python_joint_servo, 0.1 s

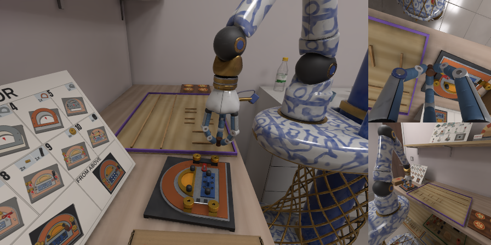R joints -33 18 -2 124 0 38 -46, 378 187 76, 1 0 -100, 23 97 0, 14, tips 0 -14 146, 14 8 146, -12 7 146. Torso joints 550. Base. Camera 451 669 348, 5 -90 -42, -100 -6 1
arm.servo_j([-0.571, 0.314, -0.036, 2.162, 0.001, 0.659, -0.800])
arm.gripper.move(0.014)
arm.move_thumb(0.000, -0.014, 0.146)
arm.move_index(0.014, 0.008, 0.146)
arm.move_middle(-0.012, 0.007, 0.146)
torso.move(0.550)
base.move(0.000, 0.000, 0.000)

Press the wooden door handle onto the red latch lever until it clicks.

arm.servo_j([-0.603, 0.416, 0.007, 1.993, -0.027, 0.718, -0.837])
arm.gripper.move(0.000)
arm.move_thumb(0.000, 0.001, 0.138)
arm.move_index(-0.005, -0.002, 0.134)
arm.move_middle(0.007, -0.004, 0.134)
